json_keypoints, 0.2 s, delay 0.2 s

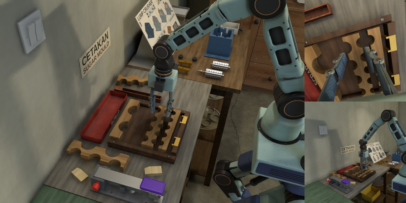R 468 8 70, 1 0 -100, -100 2 -1, 50. Base. Camera 250 875 881, 21 -73 -65, -95 -30 3
{"arm": {"points": [466.6, 7.4, 189.8, 502.5, 7.0, 70.1, 432.9, 8.3, 69.5]}, "base": [0.0, 0.0, 0.000]}

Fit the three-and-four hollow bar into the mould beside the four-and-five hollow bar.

{"arm": {"points": [500.6, -52.5, 217.9, 533.5, -65.4, 98.0, 468.1, -39.9, 97.9]}, "base": [-0.1, -0.1, 0.000]}
